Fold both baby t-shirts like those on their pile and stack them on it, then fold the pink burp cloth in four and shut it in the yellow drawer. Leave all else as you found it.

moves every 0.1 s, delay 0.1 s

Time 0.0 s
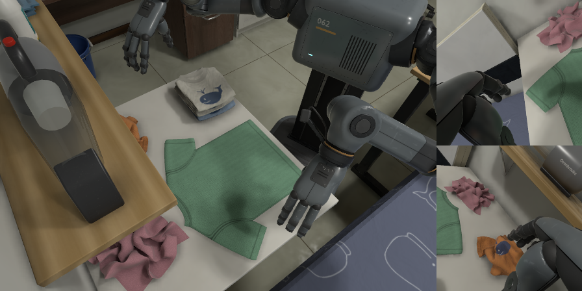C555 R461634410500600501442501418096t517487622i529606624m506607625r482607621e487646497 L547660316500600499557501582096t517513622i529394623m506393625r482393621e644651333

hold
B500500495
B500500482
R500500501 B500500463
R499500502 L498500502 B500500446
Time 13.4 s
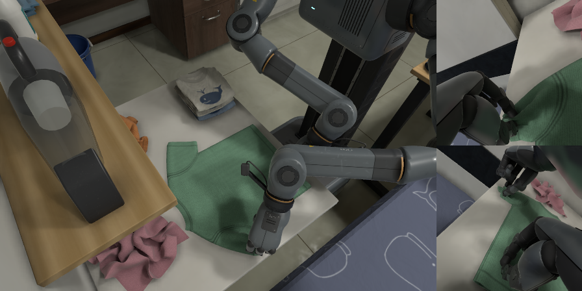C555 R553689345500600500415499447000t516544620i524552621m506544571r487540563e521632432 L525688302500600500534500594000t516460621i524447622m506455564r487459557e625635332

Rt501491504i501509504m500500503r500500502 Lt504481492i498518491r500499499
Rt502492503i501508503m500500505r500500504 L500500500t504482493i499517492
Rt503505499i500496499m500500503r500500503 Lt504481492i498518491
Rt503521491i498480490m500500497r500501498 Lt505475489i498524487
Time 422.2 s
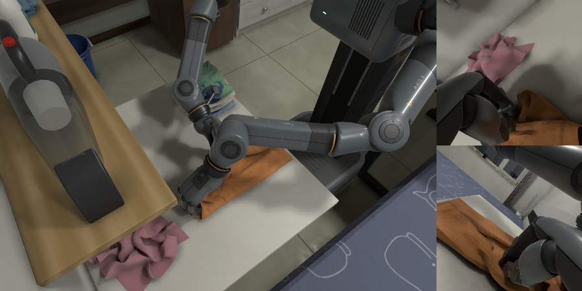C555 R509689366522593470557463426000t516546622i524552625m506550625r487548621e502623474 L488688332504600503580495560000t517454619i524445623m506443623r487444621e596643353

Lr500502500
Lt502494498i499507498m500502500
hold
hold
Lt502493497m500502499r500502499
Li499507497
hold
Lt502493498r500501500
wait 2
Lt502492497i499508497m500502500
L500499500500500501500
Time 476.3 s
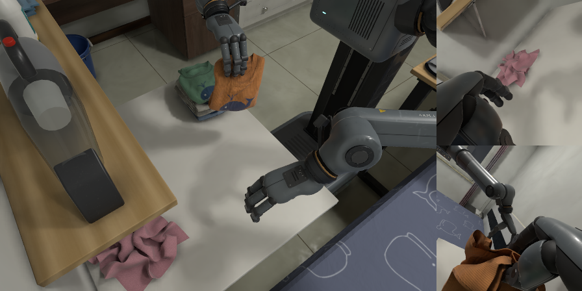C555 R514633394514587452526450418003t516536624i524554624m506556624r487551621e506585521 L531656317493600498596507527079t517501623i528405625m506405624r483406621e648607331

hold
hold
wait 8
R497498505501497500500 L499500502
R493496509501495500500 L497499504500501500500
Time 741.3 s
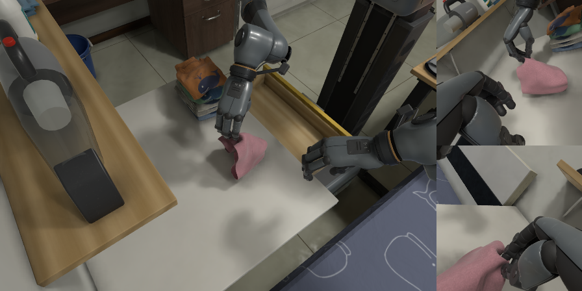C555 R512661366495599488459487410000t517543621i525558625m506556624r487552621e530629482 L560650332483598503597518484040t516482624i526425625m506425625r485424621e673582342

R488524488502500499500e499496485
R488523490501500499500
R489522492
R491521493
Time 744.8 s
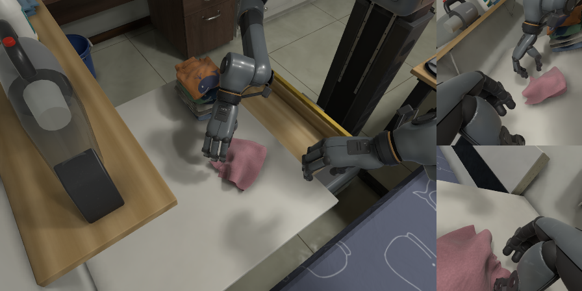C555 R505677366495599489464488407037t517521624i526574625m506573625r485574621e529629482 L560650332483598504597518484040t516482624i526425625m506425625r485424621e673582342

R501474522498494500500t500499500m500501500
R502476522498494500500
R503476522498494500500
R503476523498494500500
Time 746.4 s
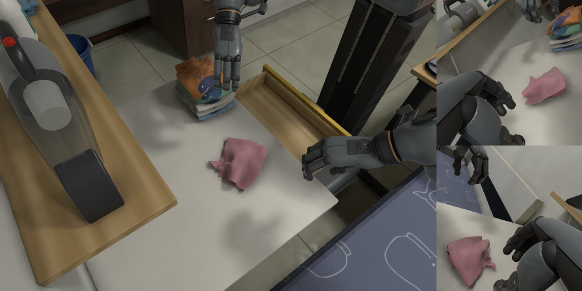C555 R511645397498598479493479403040t517519624i526575625m506575625r485575621e518612520 L560650332483598504597518484040t516482624i526425625m506425625r485424621e673582342

L483502506500501498500i500501500
L476504508499501497500
L473506509499502497500t500499500i500501500r500501500
L469507512499502497500m500501500
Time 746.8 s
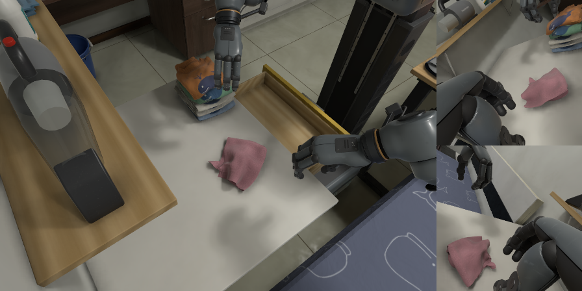C555 R511645397498598479493479403040t517519624i526575625m506575625r485575621e518612520 L554651334485599503597515483040t516482624i526425625m506425625r485425621e667584339

L466508514499502496500i500501500m500501500r500501500
L463510515499502496500t500499500
L461512516499503495500i500501500r500501500
L460514518498503495500m500501500
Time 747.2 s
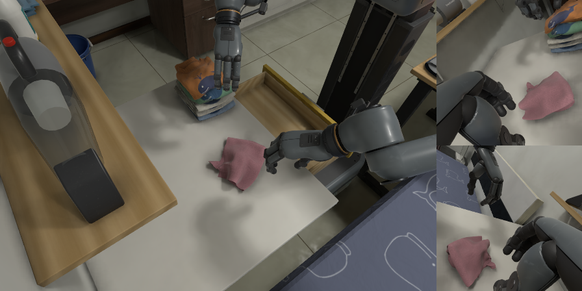C555 R511645397498598479493479403040t517519624i526575625m506575625r485575621e518612520 L542654339490599503597510480038t517481624i526426625m506426625r485426621e652591335

L459515519498502495500t500499500i500501500m500501500
L460516520498502495500
L462517520499502495500r500501500
L464519520499502496500t500499500
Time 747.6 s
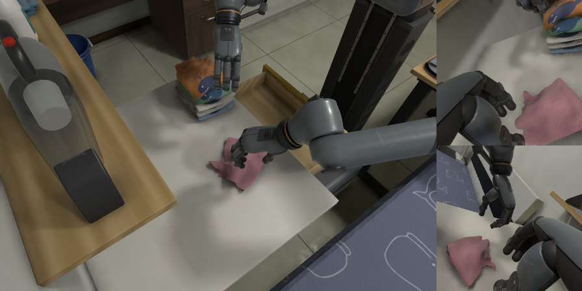C555 R510645397498598479492479403040t517519624i526575625m506575625r485575621e518612520 L522661348500600501597501476036t517480624i526427625m506427624r485427621e631598335

L465520519498502496500i500501500
L468520518498502496500m500501500
L471520518498502496500
L475519516498502497500
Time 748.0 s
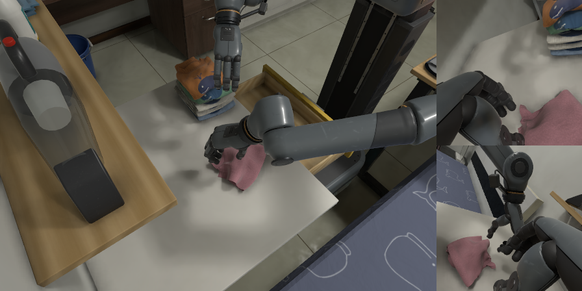C555 R510645397498598479492479403040t517519624i526575625m506575625r485575621e518612520 L507670356507600499596493473035t517479624i526428625m506427624r485427621e612602342

L478517514499501497500t500499500
L482515512499501498500
L486512510499501498500
L492506505
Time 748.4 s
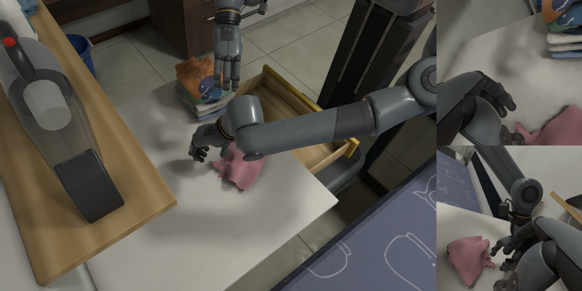C555 R510645397498598479492479403040t517519624i526575625m506575625r485575621e518612520 L498678363512599497595487471034t517479624i526428625m506428624r485427621e598605350

hold
hold
L501500500
hold
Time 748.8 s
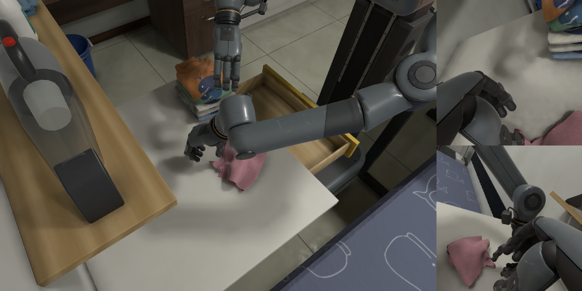C555 R510645397498598479493479403040t517519624i526575625m506575625r485575621e518612520 L496679364514599497594486470034t517479624i526428625m506428624r485427621e595605352

hold
L499502498500499501500
L498506495500497501500
L498510494500496501500
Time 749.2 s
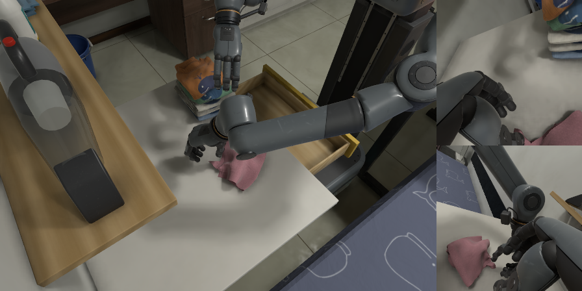C555 R510645397498598479493479403040t517519624i526575625m506575625r485575621e518612520 L496680364513599497595486470034t517479624i526428625m506428624r485427621e595605352

L498512495500497501500
L499512497500498501500
L500512498
L500511499
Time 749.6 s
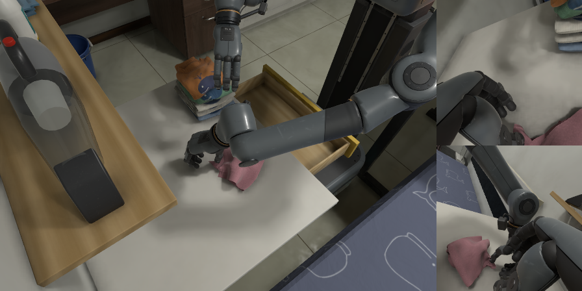C555 R510645397498598479493479403040t517519624i526575625m506575625r485575621e518612520 L495684361512599497596488475034t517479624i526428625m506428624r485427621e595607354

L500509500
L500505500
hold
Li500498500
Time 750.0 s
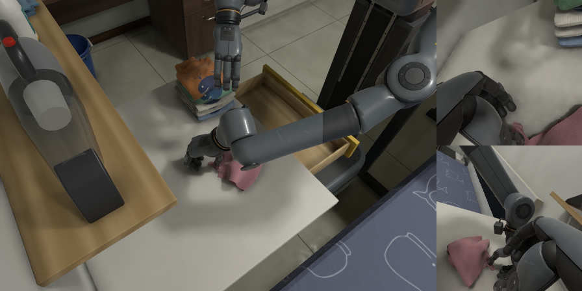C555 R511645397498598479493479403040t517519624i526575625m506575625r485575621e518612520 L494688361511599498596489475033t517479624i526430625m506428624r485427621e594608356

hold
Lt500497500i500501500m500502500r500503500
L503503499500500500500t500495499m500501500r501507500
L504503499t501490498i500505500m500502500
L505502499500500500500t501485496i499509498m500504499
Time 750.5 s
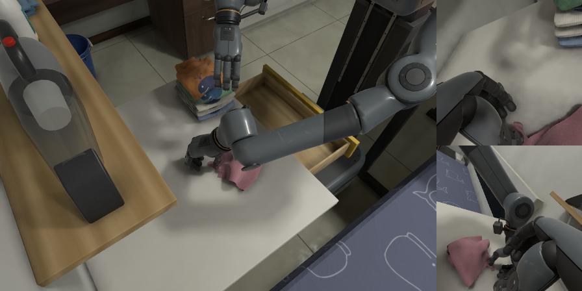C555 R511645397498598479492479403040t517519624i526575625m506575625r485575621e518612520 L494688361510599498596490475029t517475623i526430624m506430624r486432621e594609356

L506502498500500501500t501486497i499509498m500504499r500502500
L505501498t501488497i499508498m500505499r500502500
L504500499501500501500t500494499r500503500
L503499500501500501500t501493498i500505499m500505500r500504500
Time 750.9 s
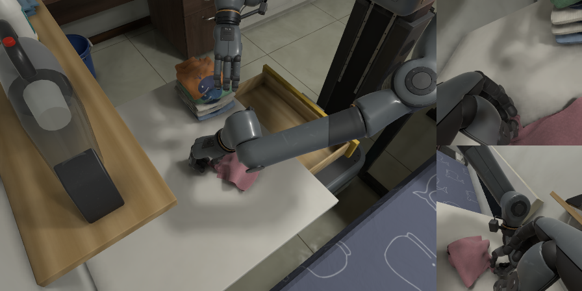C555 R511645397498598479493479403040t517519624i526575625m506575625r485575621e518612520 L496688361509600498596491475005t518459620i525441622m506435623r486436621e597609354

L503499499500500502500t501494498i500505499r500504500
L504499499t501494498m500504499r500504500
L504500499501500501500i500504499m500503499
L503499499501500501500t500495498i500505499m500503499r500503500
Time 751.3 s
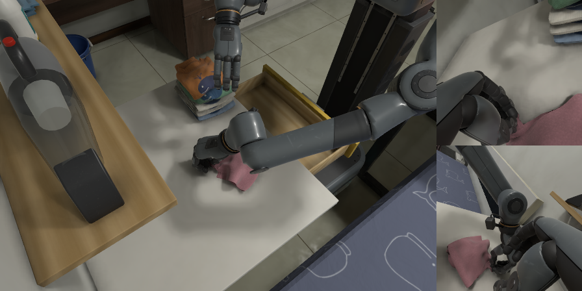C555 R511645397498598479493479403040t517519624i526575625m506575625r485575621e518612520 L498688360507600499597493475000t518455619i524443622m506440623r486440621e600610353

L503499499500500502500t500494498m500503500
L502499500i500506498r500502500
Lt501494498m500502500
Lt501494498i499507498m500502500r500502500
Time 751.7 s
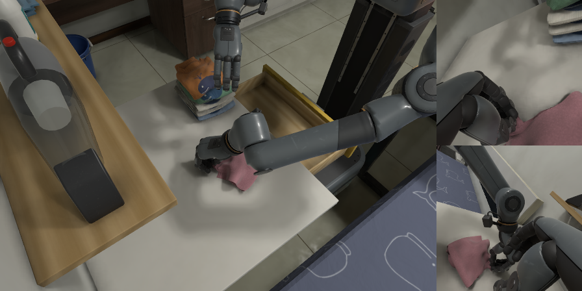C555 R511645397498598479493479403040t517519624i526575625m506575625r485575621e518612520 L499688360505600499597495475000t517454619i524444622m506443622r487443621e602610352

Lt501493498
Lr500502500
L501500500t502492497i499508498m500502500
Lr500502500
Lt502492497i499509497
Lt502491496m500503499
Lt500508504i500499501m500499502r500503500
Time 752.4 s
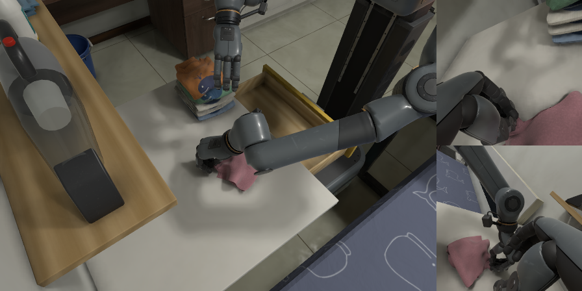C555 R511645397498598479493479403040t517519624i526575625m506575625r485575621e518612520 L499688360505600499597495475000t517454620i524445624m506445623r487446621e602610352

Lt500505504i500502501m500502502r500505500
L499496500i500503501m500503501r500505500
L498493501t500498501i500505500m500505500
L497489501t500495500i499506499m500505500
L497487501m500503500
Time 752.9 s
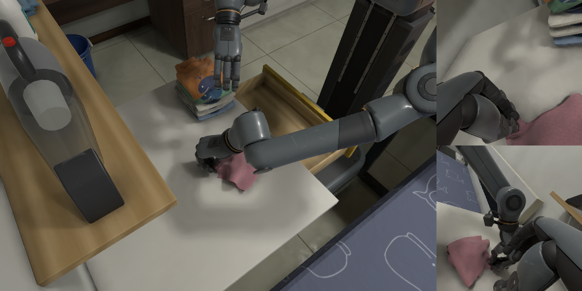C555 R511645397498598479493479403040t517519624i526575625m506575625r485575621e518612520 L498686360505600499597495475000t517459624i524446625m506448625r487452621e602610351

L497486500t501489496i499507497m500503498
L498491501t502480493i499512496m500506497
Lt503476490i499515494m500507496
L500500500
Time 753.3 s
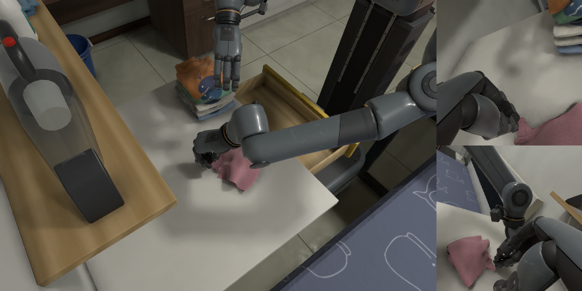C555 R511645397498598479493479403040t517519624i526575625m506575625r485575621e518612520 L497681361505600499597495475000t516457624i524448625m506450625r487452621e602607350

Lt501501500i500500499m500499500r500496500
Lt501502499i500498500
Lm500499500
Lt500499499r500499500
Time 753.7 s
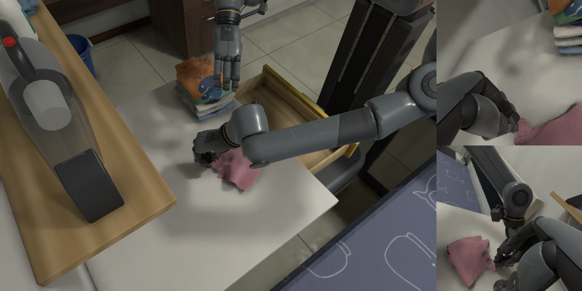C555 R510645397498598479493479403040t517519624i526575625m506575625r485575621e518612520 L497681361505600499597495475000t516458624i524447625m506449625r487449621e602607350

Lt501496498i500503499m500501499
R500502499 L501497499t501496499i500502499
R501505497501501500500 L503493498501500501500t501500500i500499500m500498500r500498500
R501508496502503500500t500499500m500501500r500501500 L505489495503501501500t500506500i501494500m500494500r499494500
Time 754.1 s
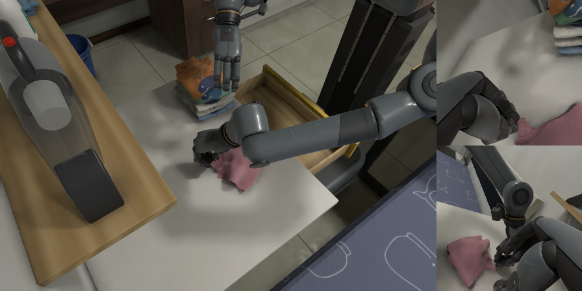C555 R510645397498598479492479402040t517519624i526575625m506575625r485575621e518612520 L497680360505600499597495475000t516458623i524448625m506449624r487448621e602607350

R501510495503503500500 L507486493504501501500t500507500i501493500m500493500r499493500
R501513494503503500500i500501500 L507484492504501501500i500495500
R501514492503504499500 L508483491504501501500t501505500i500496500m500495500r500495500
R501516492503504499500t500499500i500501500m500501500r500501500 L510482490504502501500t501505500i500496500m500495500r500495500
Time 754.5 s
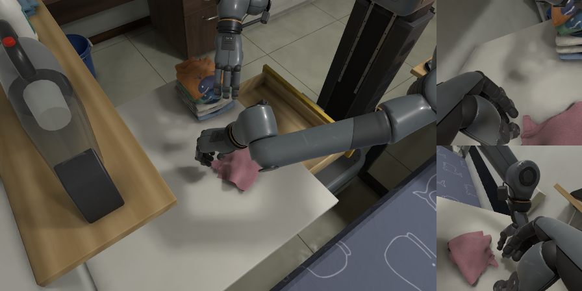C555 R511649395498598483489483402041t516518624i526575625m506576625r485576621e519615516 L500675358503600504596498474006t516464623i525441625m506442624r486442621e606607347

R502517491503504500500 L512483488505502500500
R502518490503504500500t500499500i500501500 L513484486505502499500t500505500i500496500m500495500r500496500
R502519490504504499500 L514485485505503499500i500497500r500497500
R501519490504504499500t500499500i500501500m500501500r500501500 L515485484505503499500t500504500i500496500m500496500r500496500
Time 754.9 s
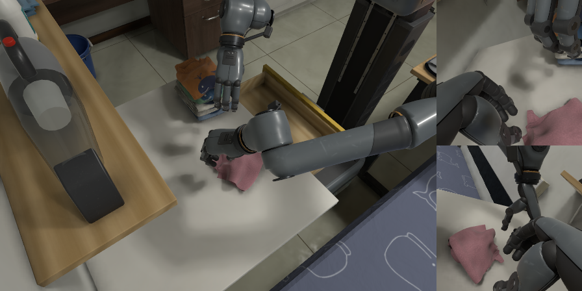C555 R512658391498599488482488402043t516517624i526576625m506576625r485577621e521620510 L505667352503599511596500471018t517470623i525436625m506436624r486436621e612605343

R502520490503503500500 L516486482505503498500i500497500
R502520490503503500500t500499500i500501500m500501500r500501500 L517486481505503498500t500504500i500496500m500496500r500496500
R502519490503503499500 L518487481505503498500
R502519490503503499500t501499500i500501500m500501500r500501500 L518488481504503498500t500504500i500497500m500497500r500497500
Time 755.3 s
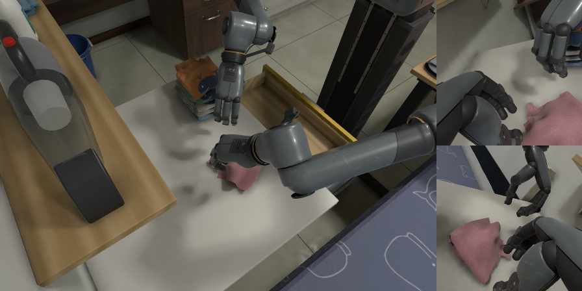C555 R512667387499600494477494403044t516517624i526577625m506577625r485578621e523624504 L513661345506598518594501466026t517474623i525432625m506431624r485432621e616603341

R502518490502502500500 L517490481504503498500i500498500r500498500
R502517491502502500500t500499500i500501500 L517491481504502498500t500503501i500497500m500498500r500497500
R502516492t500499500 L517493482504502498500r500498500
R502514492501501500500t500499500m500501500r500501500 L515495483504503498500i500498500m500498500r500498500
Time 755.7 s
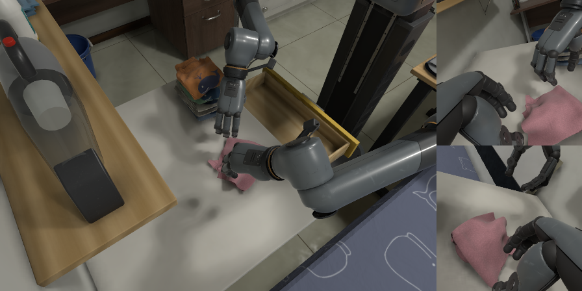C555 R513674383499600498473497404046t517516624i526578625m506578625r485578621e525626497 L521656337509597524593500463033t517478623i526429625m506429624r485428621e620601339

R502513493502501500500 L514496485503503498500
R501511494 L512497487502502499500t500501500
R501509495501501499500 L511498488502502499500
R501506497 L508499492
